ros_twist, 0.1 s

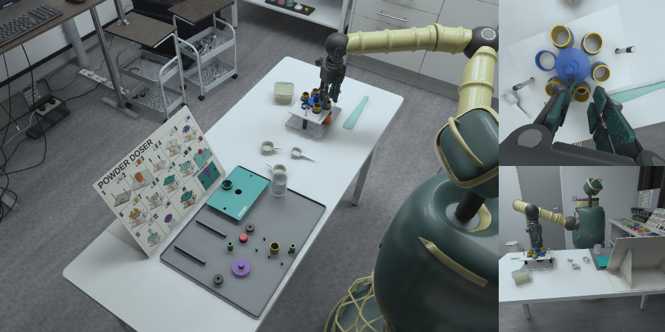R 617 -450 137, 1 0 -100, -56 -83 0, 32. Base. Camera 160 798 1185, 37 -55 -75, -84 -55 -1

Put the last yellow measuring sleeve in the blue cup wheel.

twist: {linear: {x: -0.013, y: 0.084, z: 0.100}, angular: {x: 0.00, y: 0.00, z: 0.00}}
gripper: {position: 0.032}
cmd_vel: {linear: {x: 0.000, y: 0.000}, angular: {z: 0.00}}
